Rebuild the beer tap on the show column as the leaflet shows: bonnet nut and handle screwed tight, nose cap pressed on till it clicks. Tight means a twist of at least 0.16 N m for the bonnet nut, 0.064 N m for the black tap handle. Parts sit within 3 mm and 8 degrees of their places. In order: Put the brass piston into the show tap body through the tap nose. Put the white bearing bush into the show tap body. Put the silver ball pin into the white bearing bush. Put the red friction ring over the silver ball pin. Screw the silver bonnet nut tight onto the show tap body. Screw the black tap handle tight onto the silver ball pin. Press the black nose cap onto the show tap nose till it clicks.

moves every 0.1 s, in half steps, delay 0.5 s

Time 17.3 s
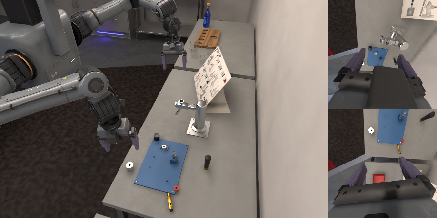C540 R465658382511599511599489497094e390590346 L517653509508599486596489475094e467582577

hold
B501503502
B505511507
B510523513
B515534520
B518542525
B521549529
B523555532
B524557534
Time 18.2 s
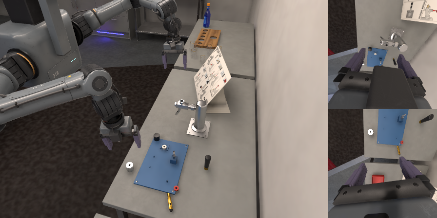C540 R468658385511599511599489499094e393590348 L519653513508599486597489476094e468582579

B524557535
B523555534
B521551531
B519545527
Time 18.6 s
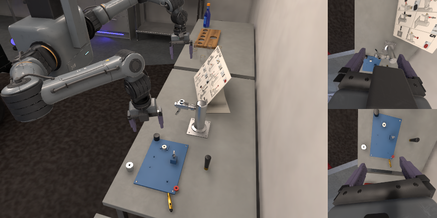C540 R490658411510599512599489507094e415590366 L530653542509599487598489484094e473582602

B516537522
B512527516
B507516510
hold
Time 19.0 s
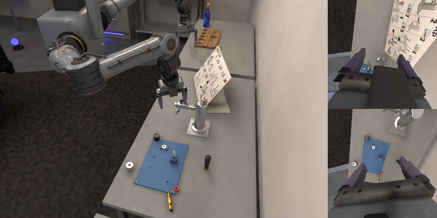C540 R512658442509599513598489516094e445590393 L539652577511599488599489494094e477582634

hold
hold
hold
hold
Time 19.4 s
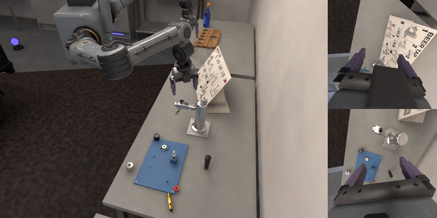C540 R527658468508599514597489523094e463590414 L544652604511599489599489501094e478582656

hold
R500502496500502500497
R495512481499518502500e488494493
R491526459496538505490e480486490
